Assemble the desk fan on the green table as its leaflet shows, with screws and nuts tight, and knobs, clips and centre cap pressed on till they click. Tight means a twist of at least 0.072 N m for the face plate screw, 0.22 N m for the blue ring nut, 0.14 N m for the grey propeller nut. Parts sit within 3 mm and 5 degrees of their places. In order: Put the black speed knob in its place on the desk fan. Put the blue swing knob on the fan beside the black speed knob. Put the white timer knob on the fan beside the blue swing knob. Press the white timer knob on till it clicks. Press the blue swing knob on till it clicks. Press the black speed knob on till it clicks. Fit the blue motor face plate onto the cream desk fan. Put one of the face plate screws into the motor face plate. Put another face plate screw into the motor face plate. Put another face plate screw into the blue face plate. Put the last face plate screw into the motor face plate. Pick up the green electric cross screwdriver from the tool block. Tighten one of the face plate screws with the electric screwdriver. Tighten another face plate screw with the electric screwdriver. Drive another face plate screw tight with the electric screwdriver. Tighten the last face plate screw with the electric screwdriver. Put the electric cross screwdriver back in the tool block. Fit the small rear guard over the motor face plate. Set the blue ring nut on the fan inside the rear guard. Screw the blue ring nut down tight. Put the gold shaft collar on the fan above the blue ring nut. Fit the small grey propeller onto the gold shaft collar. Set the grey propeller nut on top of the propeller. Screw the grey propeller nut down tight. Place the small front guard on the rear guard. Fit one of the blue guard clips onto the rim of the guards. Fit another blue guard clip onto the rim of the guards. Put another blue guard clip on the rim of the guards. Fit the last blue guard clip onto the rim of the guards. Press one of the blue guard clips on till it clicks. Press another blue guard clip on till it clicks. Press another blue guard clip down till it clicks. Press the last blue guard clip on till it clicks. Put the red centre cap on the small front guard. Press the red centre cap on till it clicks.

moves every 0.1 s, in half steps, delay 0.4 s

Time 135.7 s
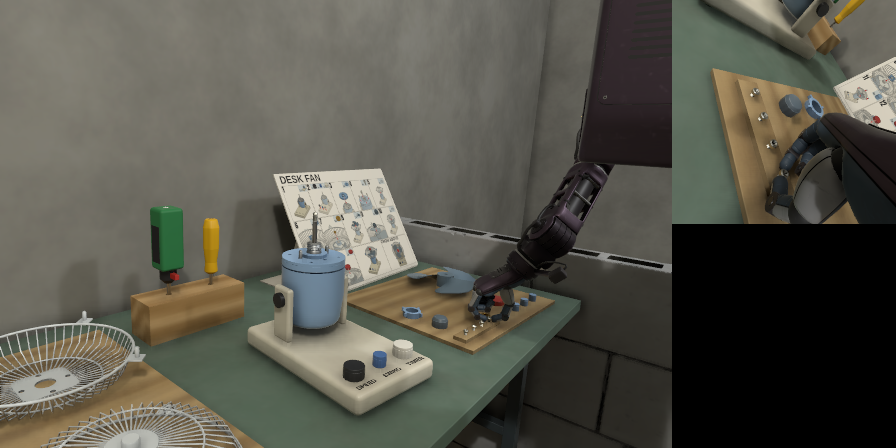C511 R583586461500600507401499511002t514528590i515548591m506536561r492534554l482533549e642494485

hold
Rt501502500
hold
hold
R499494498
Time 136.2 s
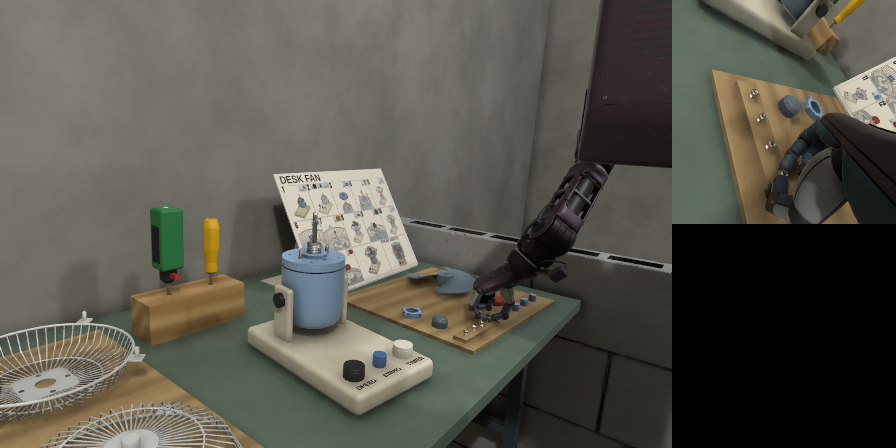C511 R583585461500600507401499511000t514529590i515547592m506536559r492534553l482533548e643494485

R499486498
R497474499
R493462499
R471442493
R446426486
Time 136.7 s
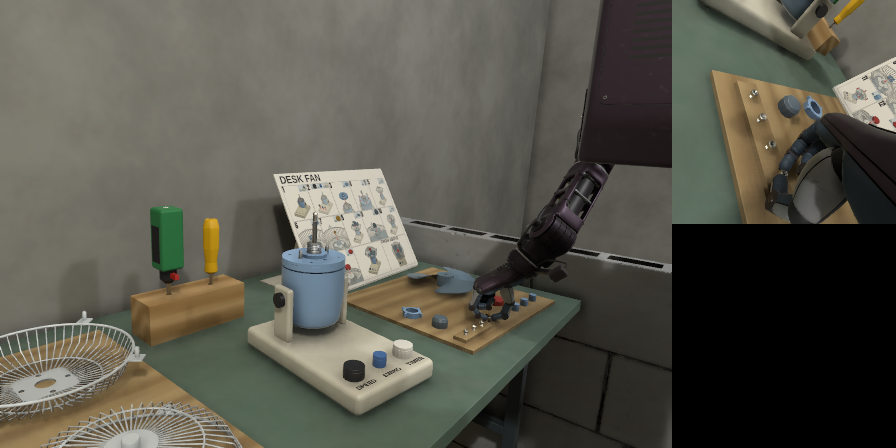C511 R583585461500600507401499511000t515529590i515547592m506536559r492534553l482533548e643493485

R425420482e453474522
R411422479
R406426479
R404428478
R404430478
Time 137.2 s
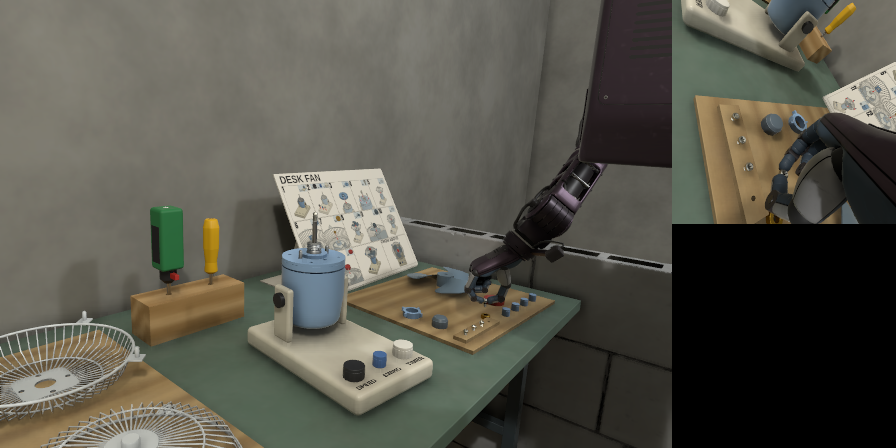C511 R576573459500600507401499511000t515529590i515547592m506536559r492534553l482533548e640488488

R401434477e398472511
R397440477
R392448476502500499500
R387458474
R386466472
